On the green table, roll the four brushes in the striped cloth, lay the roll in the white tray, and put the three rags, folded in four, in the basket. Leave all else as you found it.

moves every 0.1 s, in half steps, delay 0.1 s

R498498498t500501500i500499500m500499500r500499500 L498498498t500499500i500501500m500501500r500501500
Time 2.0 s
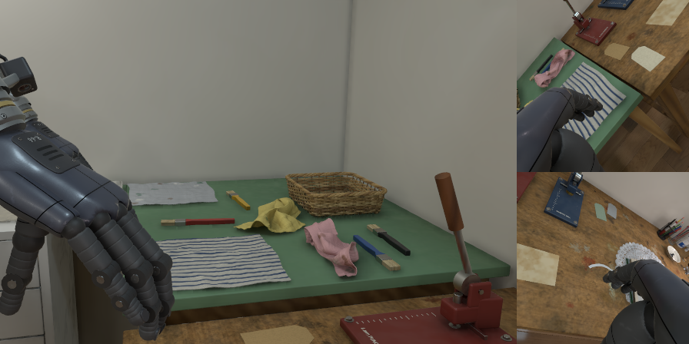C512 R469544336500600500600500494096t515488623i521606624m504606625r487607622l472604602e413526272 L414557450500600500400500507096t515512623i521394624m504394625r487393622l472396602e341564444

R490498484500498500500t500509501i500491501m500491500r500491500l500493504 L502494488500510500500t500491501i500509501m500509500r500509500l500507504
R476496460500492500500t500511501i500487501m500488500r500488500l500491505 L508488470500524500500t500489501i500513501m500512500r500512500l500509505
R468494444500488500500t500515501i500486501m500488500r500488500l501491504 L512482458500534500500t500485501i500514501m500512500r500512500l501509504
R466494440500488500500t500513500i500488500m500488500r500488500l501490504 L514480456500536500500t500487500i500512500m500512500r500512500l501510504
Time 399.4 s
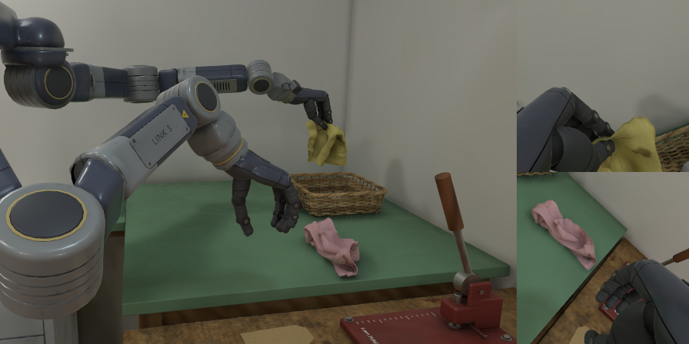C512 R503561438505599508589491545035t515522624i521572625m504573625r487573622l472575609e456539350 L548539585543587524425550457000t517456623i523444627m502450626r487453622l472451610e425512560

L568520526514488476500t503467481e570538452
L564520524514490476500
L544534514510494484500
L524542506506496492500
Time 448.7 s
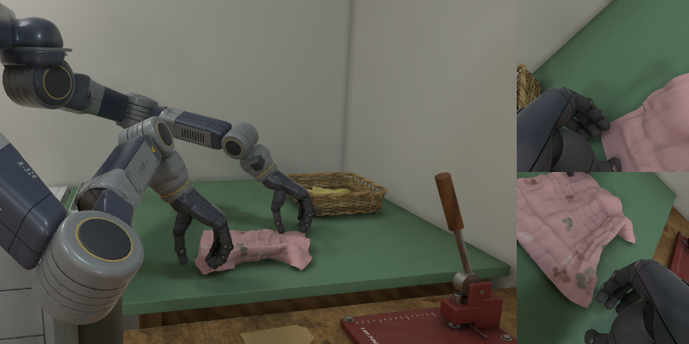C512 R476583457487599500592512537033t515523624i521571625m504571625r488572621l472574610e457551371 L521591521505600495401504488034t515478625i521428625m504429625r488428621l472426609e423530557

R570476506502512498500
R570476506500512498500e522472516
R570480508500512498500e522470520 Lt500496500i500501500m500501500r500506500l500505500
R578496516e518476526 Lt501491499i500504500m500502500
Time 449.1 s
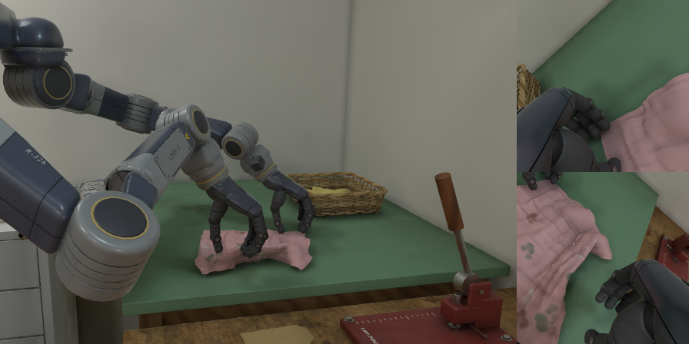C512 R492578459488599502595511528033t515523624i521571625m504571625r488572621l472574610e462546375 L521591521505600495401504488034t515478624i521428625m504429625r488428621l472426609e423530557

R584514526e516480534 Lt501485497i500507499m500504499
R586522530e514482542 Li500507499m500504499r500502500l501502500
R582524528e512484546 Lt500494499i500504499r500503500l501503500
R554534522e504496536 Lt500502501i500501500l500504500
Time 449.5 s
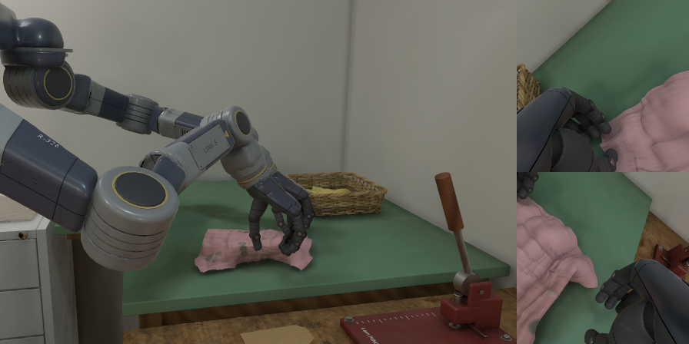C512 R512581465488599502596512525033t515523624i521571625m504571625r488572621l472574610e466540385 L522592521505600495401504488016t516465621i521435624m504433624r488434621l472431609e423530557

R524544516e496508524 Lt499505502i500499501m500501501r500503500
R506544508 Lt499506502i500498501
R500536502 Lr500502500l500502500
R506520492 Lr500502500
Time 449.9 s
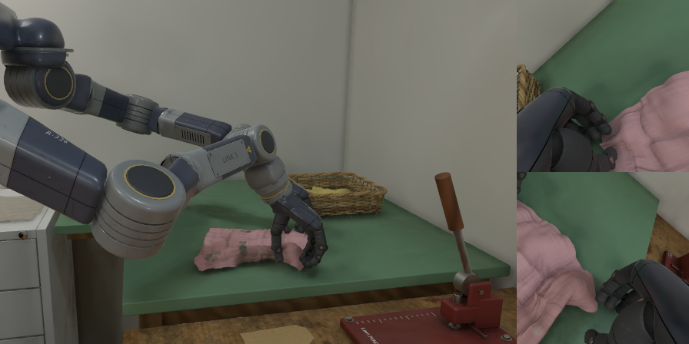C512 R518588468488599502596511526033t515523624i521571625m504571625r488572621l472574610e465541388 L522592521505600495401505488017t516466622i521435625m504434625r488437621l472435609e423530557

R514508486
R520502482 Lt500505501
R522502482i500502501m500501501
R524502482
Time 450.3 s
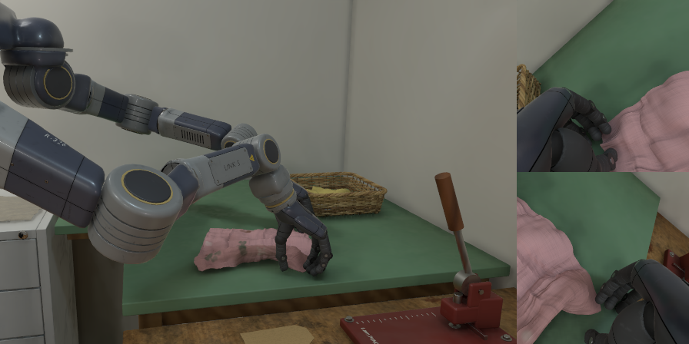C512 R521591466489599503596510526032t515523624i521569625m504570625r488572621l472574610e465542388 L521591521505600495401505488018t516468623i521434625m504434625r488439621l472436609e423530557

R526502484i500503501
R528504484m499502501
R528504486i501504500
R518504490i501504501
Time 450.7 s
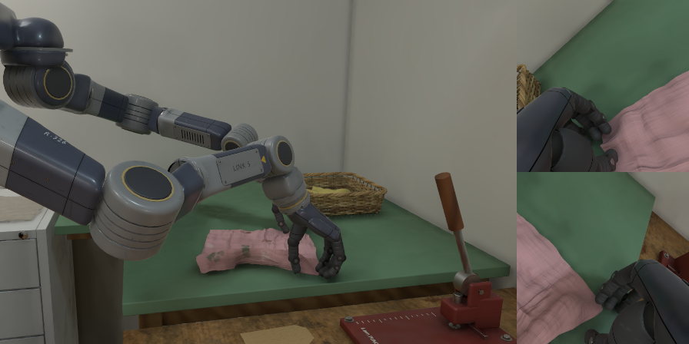C512 R527591464489599503596510526032t515523624i521569625m504570625r488572621l472574610e465541388 L521591521505600495401505488019t516468623i521434625m504434625r488439621l472436609e423530557

Ri500504501m500503501
Ri500504501
hold
R498500496
R498480496i500504500m500503500
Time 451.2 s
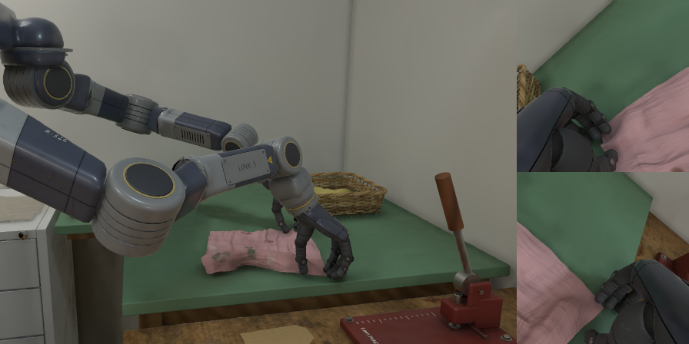C512 R529591463489599503596510526033t515523624i521571625m504571625r488572621l472574610e466540389 L521591521505600495401505488019t516468623i521434625m504434625r488439621l472436609e423530557

R494456496e510478492
R476446494502498496500i500499500m500499500
R458452490502496492500i500498500m500498500 Lt499504501
R450458486502496492500i500497500
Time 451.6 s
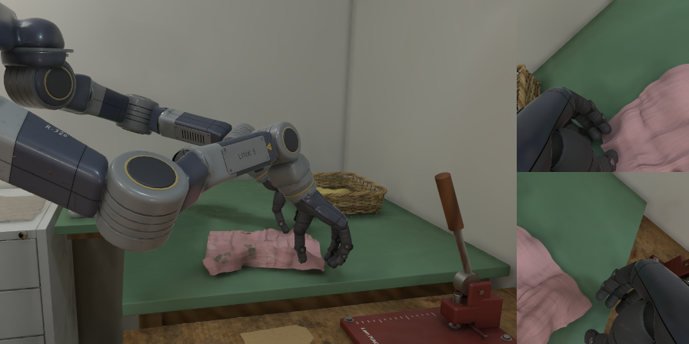C512 R526582462491600503596508527035t515522624i521574626m504573626r488572621l472574610e467539383 L522591521505600495401505488020t516469623i521434625m504434625r488439621l472436609e423530557

R448458486502496492500
R444466486502494492500
R438478484502494492500
R436484482502494492500e484514460
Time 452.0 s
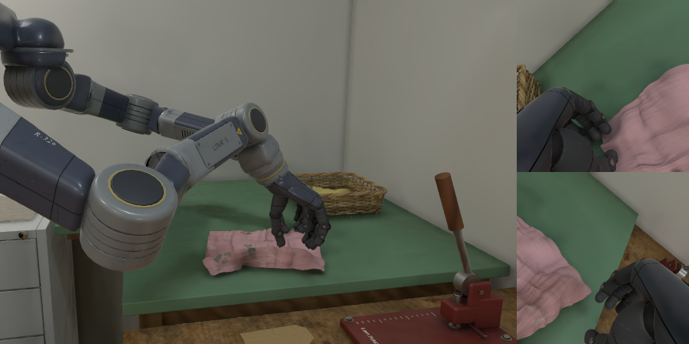C512 R516575460497600505595502530034t515522624i521571626m504572626r488572621l472574610e465540377 L522591521505600495401505488020t515469623i521434625m504434625r488439621l472436609e423530557

R442484484502492494500e486510464
R464490490502494496500e492506480
R486496496
hold
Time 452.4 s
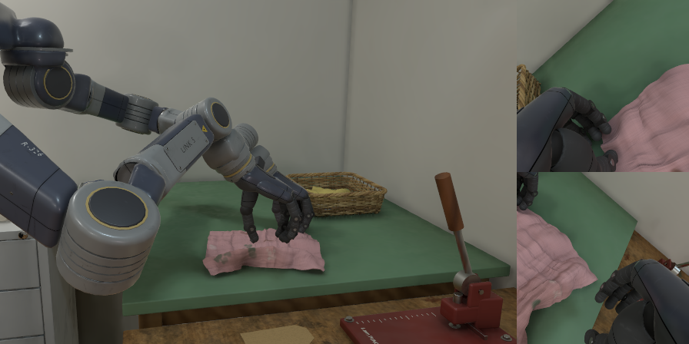C512 R505572457502600506594496534034t515522624i521571626m504572626r488572621l472574610e462543370 L521591521505600495401505488020t515469623i521434625m504434625r488439621l472436609e423530557

hold
R492514522500510502500t500496500i500504500m500504500r500504500l500504500
R484528546500518502500t500487500i500513500m500512500r500513500l500512500
R478534558500520500500t500487500i500513500m500513500r500513500l501510500
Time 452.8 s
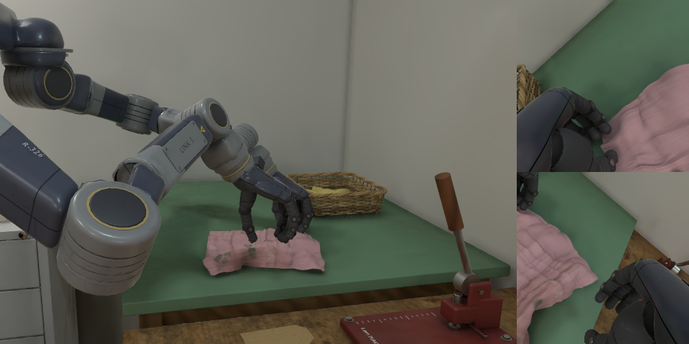C512 R505573458501600506595497531035t515522624i521572626m504572626r488572621l472575610e463544372 L521591521505600495401505488020t515469623i521434625m504434625r488439621l472436609e423530557

R480534552500520500500
R486532534500518500500l500503499
R492528516500514500500
R494526508500512500500e498504516
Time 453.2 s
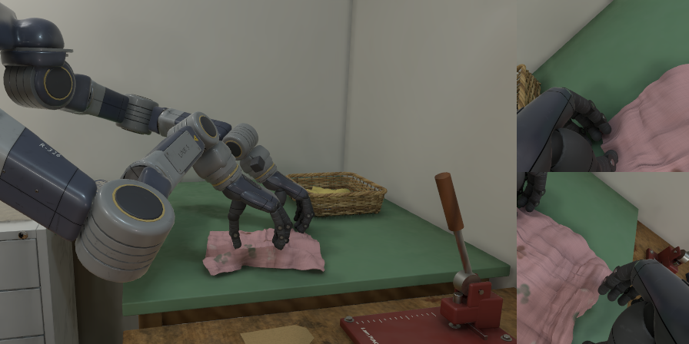C512 R501580469502600506599497517060t515509624i521585626m504585626r488585621l473585609e463546384 L522591521505600495401505488020t515469623i521434625m504434625r488439621l472436609e423530557

R496526506500510500500l500501500
R498528500500506500500
R498534492
R498530488
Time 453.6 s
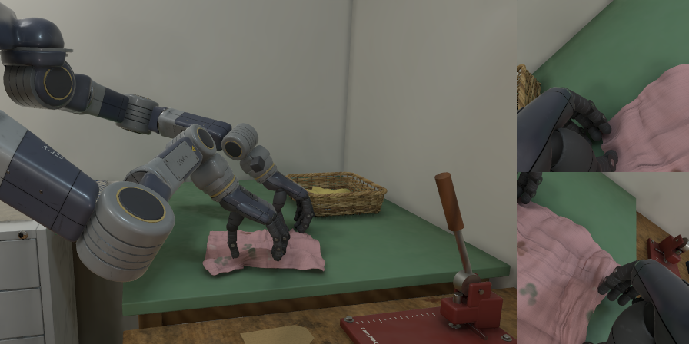C512 R500588470502600506599498510061t515509624i521585626m504585626r488585621l472587609e461549386 L522591521505600495401505488020t515469623i521434625m504434625r488439621l472436609e423530557

R500522488t500497500i500503500m500502500r500503500l500502500
R500512488
R498506488t500496500i500504500m500504500r500504500l501500500
R498506488t499495500i500503500m500504500r500503500l500502500
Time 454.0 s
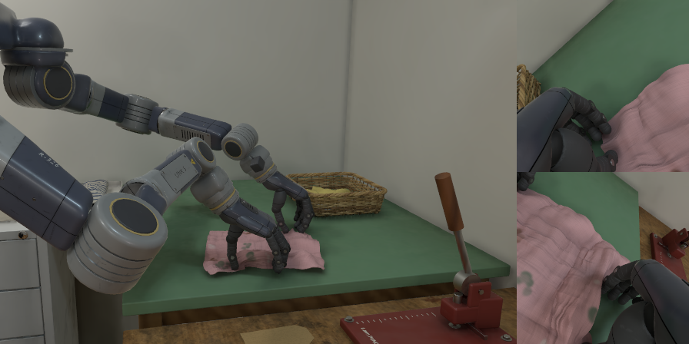C512 R500591468502600506600498510064t516508624i521587626m504586626r488587621l472589609e460550385 L521591521505600495401505488020t515469623i521434625m504434625r488439621l472436609e423530557

R498506486t498494500i500503500r500503500l500504499
R498504484500498500500t497492500i500504500m500504500r500504500l499505498
R498504484t497492500l500503499
R496504486t497491500i500505500m500505500r500504500l500504499
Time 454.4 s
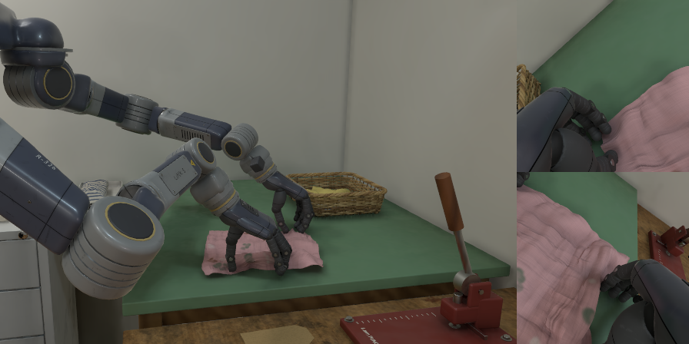C512 R501591466501600506599498510075t516501624i521591626m504591626r488592621l472592608e459551382 L521591521505600495401505488020t515469623i521434625m504434625r488439621l472436609e423530557

R496504488t498492499i500505500m500506500r500505500l500506498
R496504488498498500500t498493499i500505500m500506500r500505500l500505498
R496504486t498493499i499505500m500506500r500506500l500505498e500498488
R498504486e500498486
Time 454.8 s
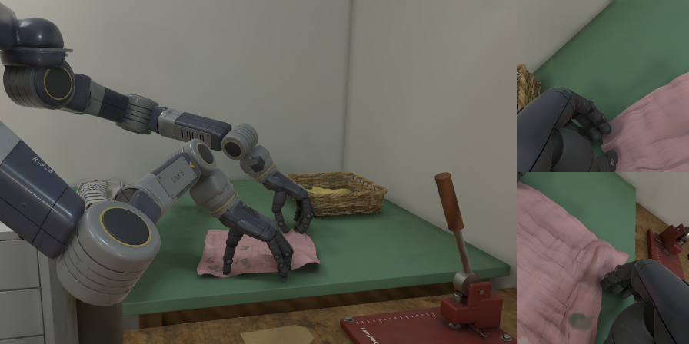C512 R500591464501600506599499511089t515493624i522597626m504597626r488597622l472597606e459552380 L521591521505600495401505488020t515469623i521434625m504434625r488439621l472436609e423530557

R498504486
Rt499499500m500502500
Rt499501501
Rt500502501
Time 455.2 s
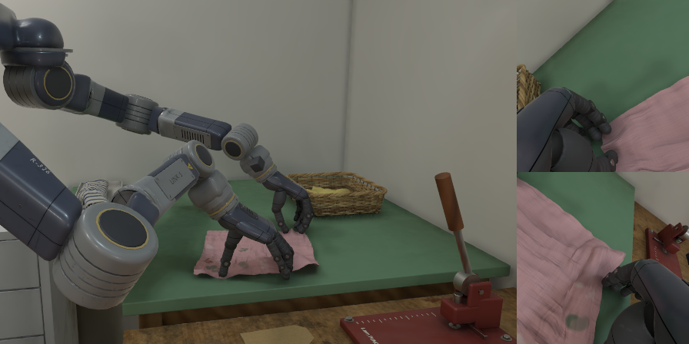C512 R500591462501600506599498511096t514488623i521600626m504601625r487601622l473599605e459552378 L521591521505600495401505488020t515469623i521434625m504434625r488439621l472436609e423530557

Rt500503501
Rt501507502i500499500m500499500r500495500l500498501
Rt501514503i500495501m500497500
R500498496t501525504i500490502m500493500
R500474494t501529503i500487502m500492501
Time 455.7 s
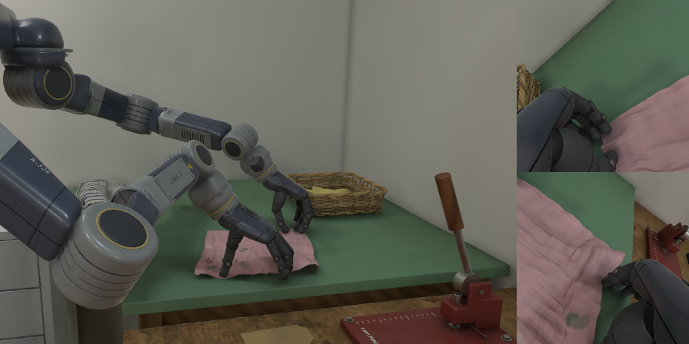C512 R500591462501600506599498511092t515492624i521599626m504601625r488597622l473597606e459551378 L521591521505600495401505488020t515469623i521434625m504434625r488439621l472436609e423530557

R502448494500498498500t501527500i500488501m500493500r500498500l500499501
R508438490500490498500t501528496i500486500m500492500r500498500l500498501
R514442486500480498500t499479497i501510497m500498499r500497500l500498501e514470476
R516446486502476498500t499480499i501505498m500495500r500495500l500491503e512470470
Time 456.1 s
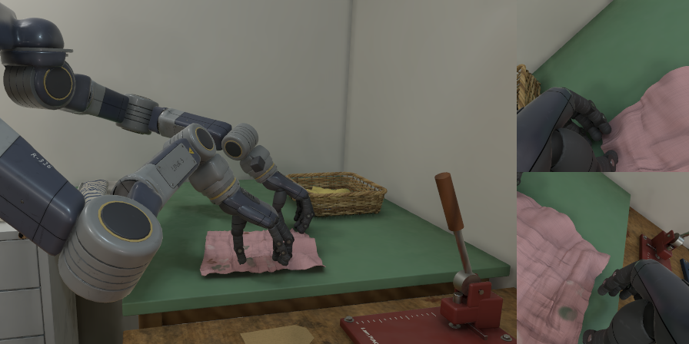C512 R502581460501600505599498516041t516529625i521581628m504590625r488594622l473596607e461547376 L522591521505600495401505488020t515469623i521434625m504434625r488439621l472436609e423530557

R516452486502478498500t499486499i500508499m500499500r500493500l500493502
R508470492500488498500t500499498i500494499m500495500r500492500l500494501
Rt500501499l500498500
R498500500
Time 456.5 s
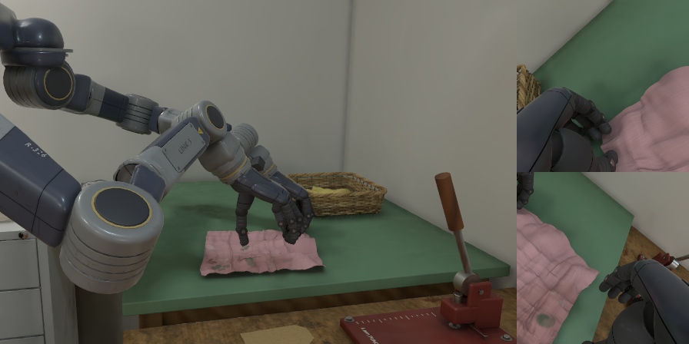C512 R504573458502600506596496528062t515511625i521589626m504587625r488588621l473588609e463543372 L522591521505600495401505488020t515469623i521434625m504434625r488439621l472436609e423530557

hold
R498498498 L498498498
hold
hold
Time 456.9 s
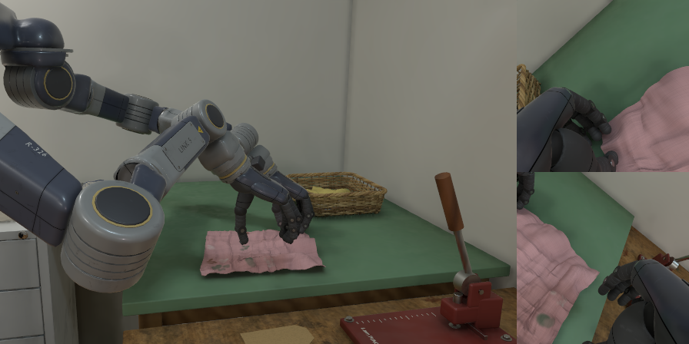C512 R504573458502600506596496528060t515509624i521584625m504585625r488585622l473587609e463543372 L522591521505600495401504488022t515471623i521434625m504434625r488439621l472436609e423530557

Lt500502501
hold
R514506506500502500500t500508500i500491500m500492500r500492500l500491500
R542518520500508498500t500512500i500488500m500488500r500488500l500488500
R560526532500512498500i500489500m500488500r500489500l500489500 Ll500501500
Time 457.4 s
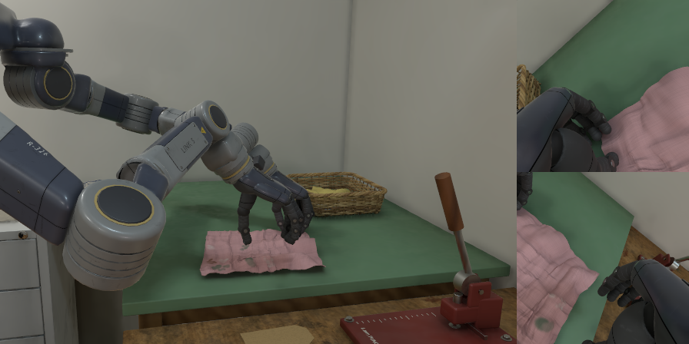C512 R507574459502600506596496527052t515513624i521579625m505581625r488581622l473581609e463543373 L521591521505600495401504488022t515471624i521434625m504434625r488439621l472436609e423530557

R566528534502512498500t500503500i500495500m499495500r500495500l500496500
R558528528502512498500t500502500m499497500r500498500l500498500
R542528520500512498500t500502500i500498500m500499500r500499500e508490538
R530526516500510498500t501513498i500493499m500496499
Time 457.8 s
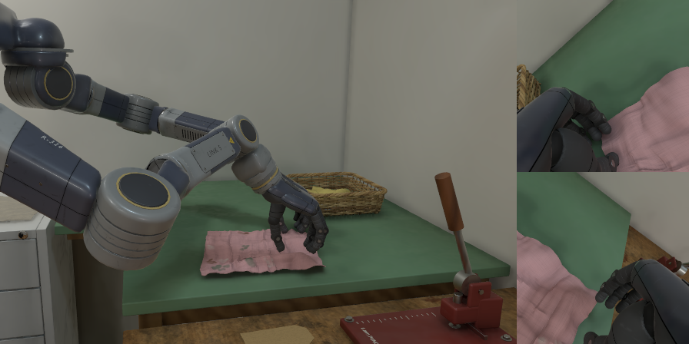C512 R521581467503600506598496517036t515521624i521571625m504572625r488573622l473574609e465541385 L521591521505600495401504488022t515472624i521434625m504434625r488439621l472437609e423530557

R526526514502510498500t500504500i500498500m500499500
R520528510502508500500t500499500i500502500
R510532504m500502501
R502530500m500501500
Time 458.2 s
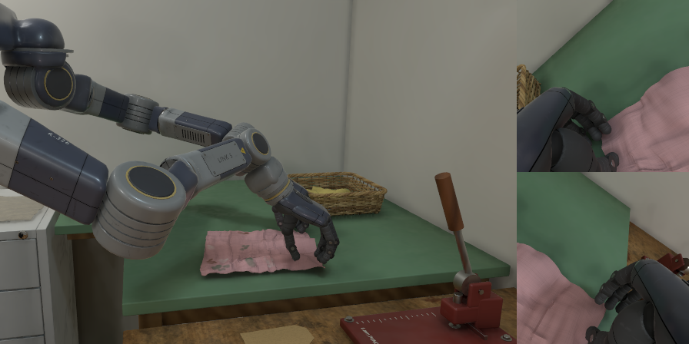C512 R525588470503600506599496512032t515524624i521571625m504571625r488572622l473574609e465542390 L521591521505600495401504488022t515472624i521434625m504434625r488439621l472437609e423530557

R498528498
R498520498
hold
hold
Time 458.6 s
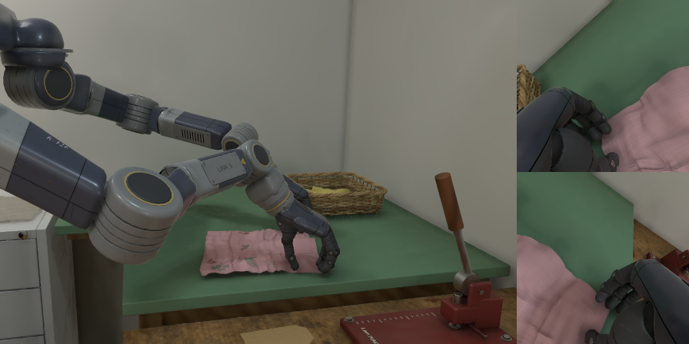C512 R526591470504600506599496512033t515523624i521571625m504571625r488572622l473574609e464544391 L521591521505600495401504488023t515472624i521434625m504434625r488439621l472437609e423530557

hold
L500494498i500499500r500499500l500499500
Rt501499501 L500488498t500504500i500497500m500497500r500495501l500494501
L500484498t500506500i500495500m500494500r500490500l500490500
L498484498t500506500i500495500r500490500l500490500
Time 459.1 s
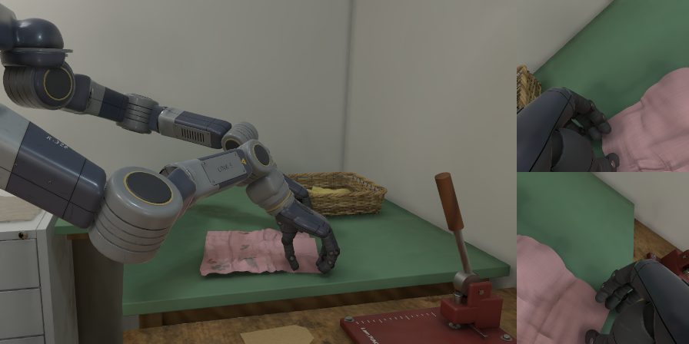C512 R526591470503600506599496512034t514522624i521571625m504571625r488572622l473574609e464544391 L521590521505600495401504488025t515473624i521433625m504434625r488437621l472436609e423530557

L498496498l500493500
L498508498
L500514496
L500514496
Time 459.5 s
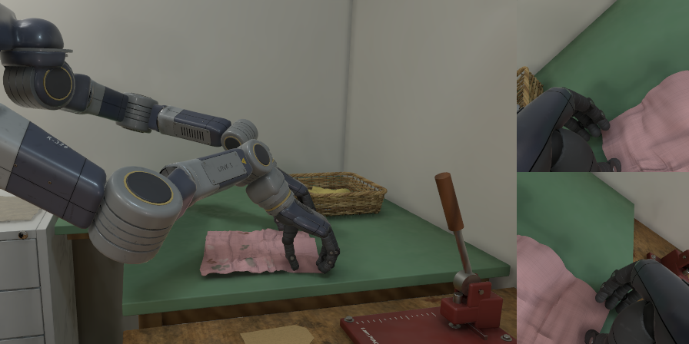C512 R526591470503600506599496512034t515522624i521571625m504571625r488572622l473574609e464544391 L521590521505600495401504488035t515479624i521428625m504428625r488428621l472425610e423530557

hold
L498502498
Rt501505500i500496500m500495500r500495500l500495500 Lt500495500i500504500m500504500r500505500l501504500
hold
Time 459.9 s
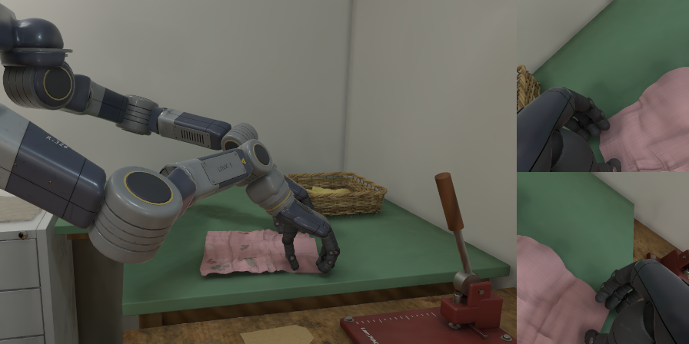C512 R526591470503600506599496512033t515523624i521571625m504570625r488571622l473573609e464544391 L521591521505600495401504488034t515478624i521429625m504429625r488428622l472426610e423531557

Ri500496500m500495500r500495500l500495500 Li500504500r500505500l500504500
Rt500505500i500496500m500495500r500495500l500495500 Lt500496500i500504500m500504500r500505500l500505500
Rt500505500i500496500m500495500r500495500l500495500 Li500504500m500504500r500505500
Rt500505500i500496500m500495500r500495500l500495500 Lt500496500i500504500m500504500r500505500l500505500
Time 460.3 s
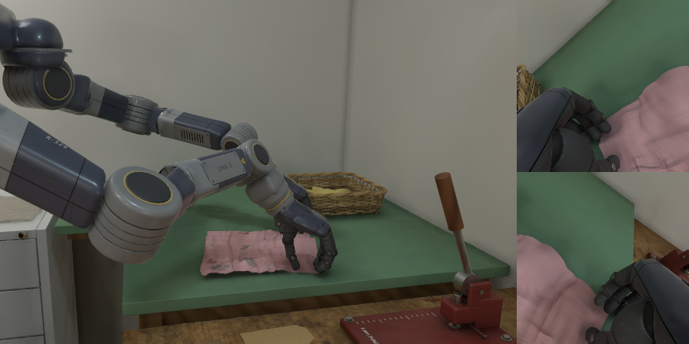C512 R525591470503600506599496512024t515526625i521566625m504564625r488565622l472567609e464544391 L521591521505600495401504488025t515474624i521433625m504434625r488434622l472431610e423531557

Rt500506500i500496500m500495500r500495500l500495500 Lt500496500i500504500m500504500r500505500l500506500
Rt500506500i500496500m500495500r500495500l500495500 Lt500496500i500504500m500504500r500505500l500506500
Rt500506500i500496500m500495500r500495500l500495500 Lt500496500i500504500m500504500r500505500l500506500
Rt500507499i500496500m500495500r500495500l500495500 Lt500496500i500504500m500504500r500505500l500506500
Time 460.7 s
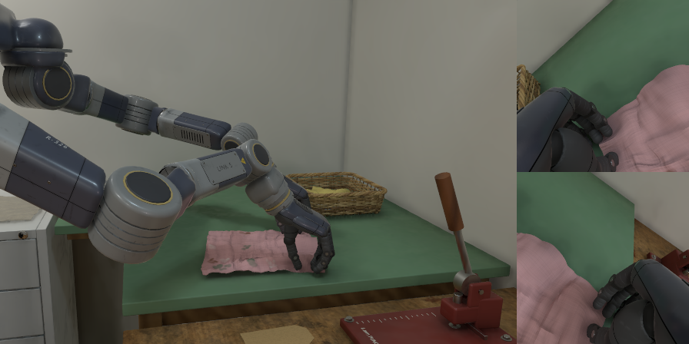C512 R525591470503600507599496512014t515530625i521561625m504558625r488559622l472560609e464544391 L521591521505600495401504488017t515470624i521438625m504439625r488441622l472438610e423531557

Rt500507499i500496500m500495500r500495500l500495500 Lt500496500i500504500m500504500r500505500l500506500
Rt500506500i500495500m500495500r500495500l500495500 Lt500496500i500505500m500504500r500505500l500506499
Rt500505500i500495500m500495500r500495500l500495500 Lt500495500i500505500m500504500r500505500l500506499
Rt500504500i500495500m500495500r500495500l500494500 Lt500495500i500505500m500504500r500505500l500506500
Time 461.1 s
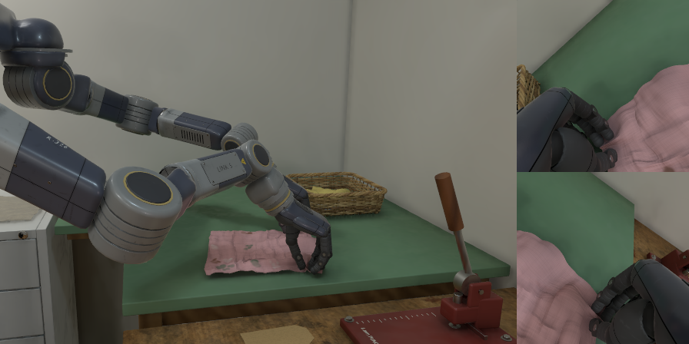C512 R525591470504600507599496512001t515537625i521555625m504551625r488552622l472553609e464544391 L521591521505600495401504488006t515466624i521444625m504444625r488448622l472446609e423531557

Rt500506500i500495500m500495500r500495500 Lt500495500i500505500m500504500r500505500
Rt500505500i500494500 Lt500495500i500505500m500504500r500504500l501503500
Rt500501499i500494498 Lt500494500i500506499m500505500
Rt501518493i499491496m501494497 Lt500493500i500506498m500505500
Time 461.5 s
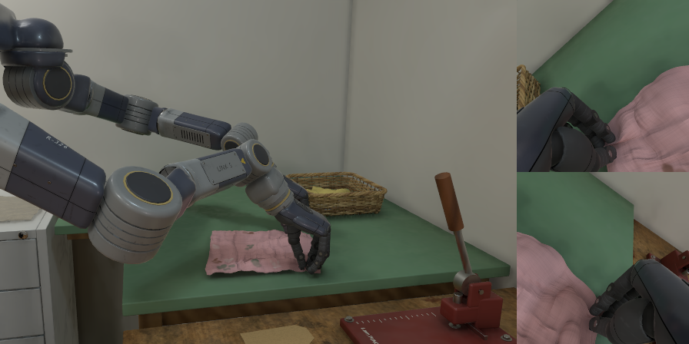C512 R526591470504600507599495512000t515538626i521552626m504548626r488547622l472549609e464544391 L521591521505600495401505488000t515463625i521448626m504448625r487452622l472451609e423531557

Rt503533486i498484493m501491495 Lt500495499m500505499
R496510496498500500500t505544477i497480490m502488493 Lt502481493i499511496m500504497
Lt504467485i498518492m501508495
Rm503490494 Lt506457476i497524488m501510494
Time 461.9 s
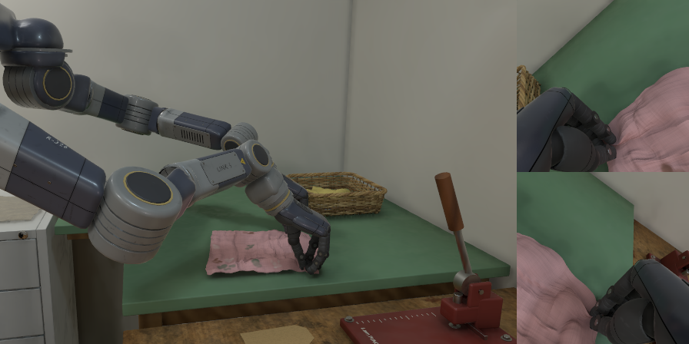C512 R525591470504600506599495512000t515540625i521549625m503546625r488547622l472549609e464544391 L521591521505600495401505488000t514461625i521449626m504451625r488453622l473451609e423531557

Ri497479489
hold
Ri497478489 Lt508462478
Rt505540477
hold
Lm503510495
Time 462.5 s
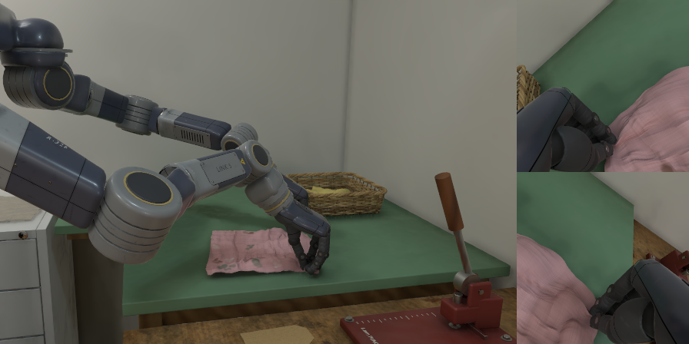C512 R525591470504600506599495512000t515541625i521550626m503546625r488547622l472549609e464544391 L521591521505600495401505488000t512458624i521450626m502451625r488453622l473451609e423531557

R498502496500496500500 L498496500
R498490496502488500500 L498482500
R494472496504488500500 L494466498t508462478e500478506
R486452494 L486452498e494474510
R478450494 L478450498e488476512
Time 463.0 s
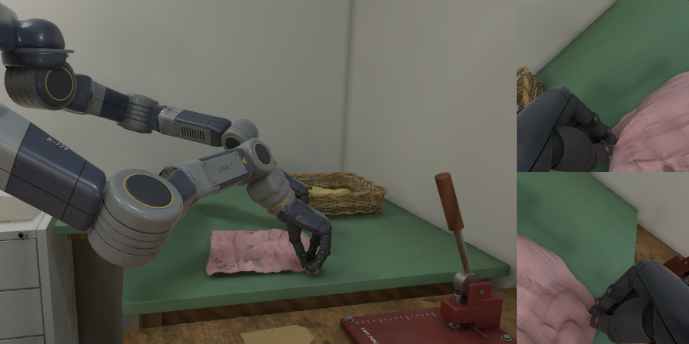C512 R525589470503600507598495518000t515541625i521550626m503546625r488547622l472549609e464543388 L521588521505600495401504488000t512457624i522450626m502451625r488453622l473451609e423528558

R476458494 L474458498e486480512
R474466496 L474466498500500498500e486482510
R474468494 L474470498
R472472494 L470472496
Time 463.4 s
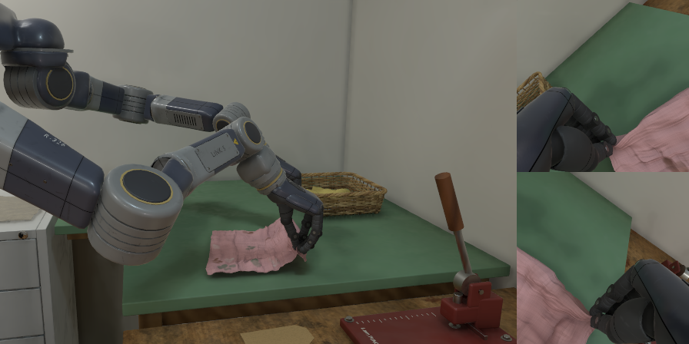C512 R521580469504600508598495518000t515541625i521550626m503546625r488547622l472549609e465542386 L516579521506600495401505488000t512457624i522450625m502451625r488453622l473451609e419524561

R466478494e502494490 L466476494
R462482494e502496488 L462482494
R462482494 L462484494
R460490496 L462490494
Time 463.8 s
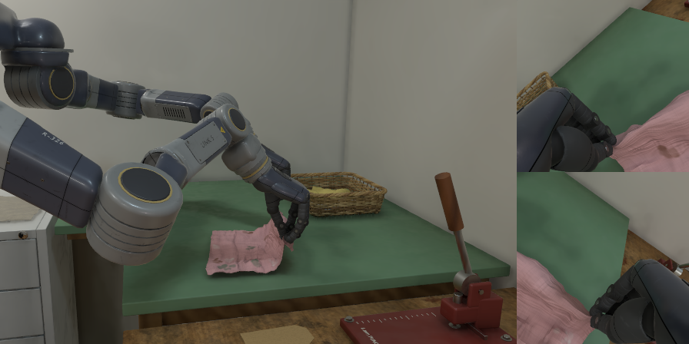C512 R514575468504600508598495518000t515541625i521550626m503546625r488547622l472549609e466541383 L509574520506600495401506488000t512457624i522450625m502451625r488453622l473451609e414522563

R460500496 L460498494
R458506494 L458506494
R458508494 L456508494e468504506
R466506494 L466506494e478500504
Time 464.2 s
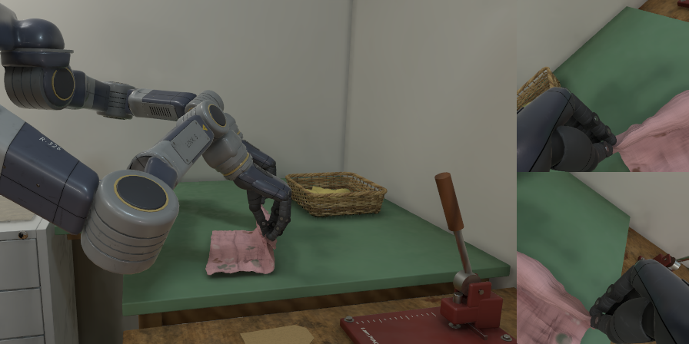C512 R505574467504600508598495518000t515541625i521550626m503546625r488547622l472549609e464543382 L501573519506600495401506488000t512457624i522450625m502451625r488453622l473451609e407523564

L484502496
R496502498
hold
hold
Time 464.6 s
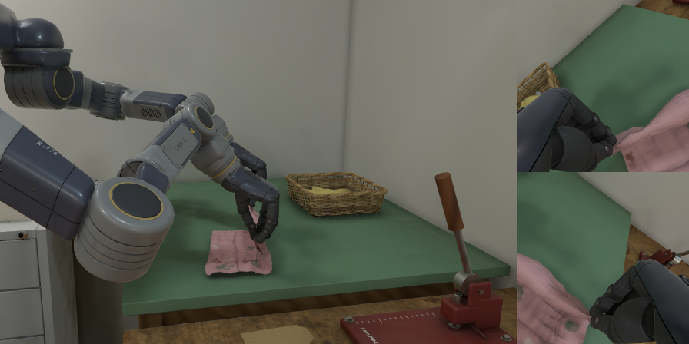C512 R501575466504600508598495518000t515541625i521550626m503546625r488547622l472549609e464545381 L497574518506600495401506488000t512457624i522450625m502451625r488453622l473451609e404523565

hold
R496498498
R494498498 L496498500
R496498498
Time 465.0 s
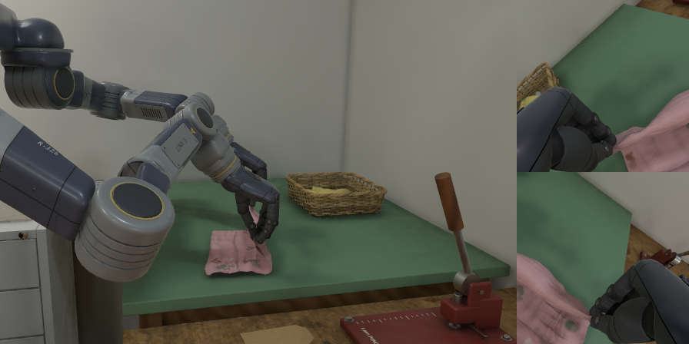C512 R501575466504600508598495518000t515541625i521550626m503546625r488547622l472549609e464545381 L497574518506600495401505488000t512457624i522450625m502451625r488453622l473451609e404523565

hold
hold
R472508494 L472508494
R446520488e488518486 L448518492
R440530488 L442530492
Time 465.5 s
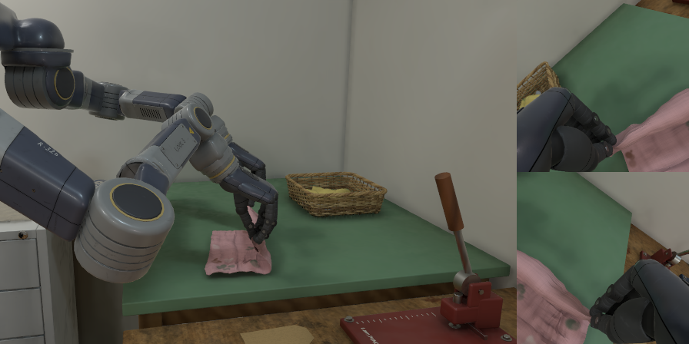C512 R497576466503600508598495519000t515541625i521550626m503546625r488547622l472549609e462547379 L493576518506600495401505488000t512457624i522450625m502451625r488453622l473451609e399525565

R448538490 L450538494
R462546494 L464544496
R476544496 L474542496e476522494
R486526498 L486526496
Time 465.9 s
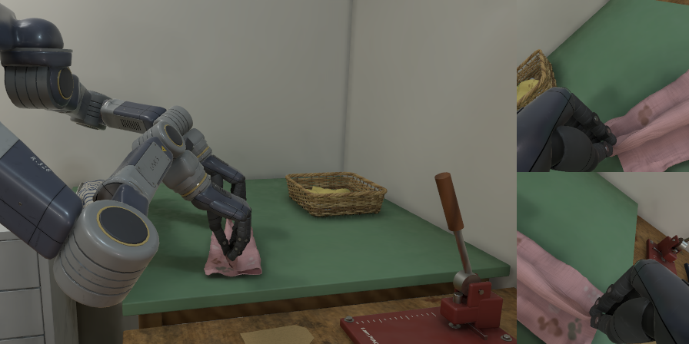C512 R488584464504600508598495518000t515541625i521550626m503546625r488547622l472549609e459552378 L484583517506600495401506488000t512457624i522450625m502451625r488453622l473451609e391530564

hold
L498500498
hold
R500496498 L500496498
R512482500 L510480500
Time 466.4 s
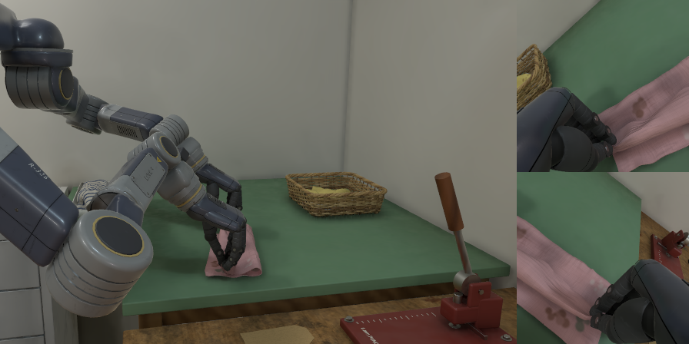C512 R486587464504600508598495518000t515541625i521550626m503546625r488547622l472549609e457553377 L483587517506600495401505488000t512457624i522450625m502451625r488453622l473451609e390531564

R524466502 L524466502
R534460502e520470506 L536462502
R540466502 L540466502
R532482502 L532480500
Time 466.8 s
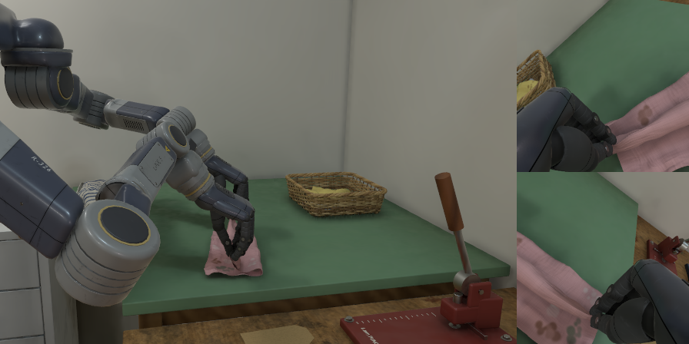C512 R492581465504600508598495518000t515541625i521550626m503546625r488547622l472549609e461548379 L489580518506600495401505488000t512457624i522450625m502451625r488453622l473451609e397527565

R520498502 L518498498
R502514500 L500512498
R488520498 L488520496
R488514496 L490514498
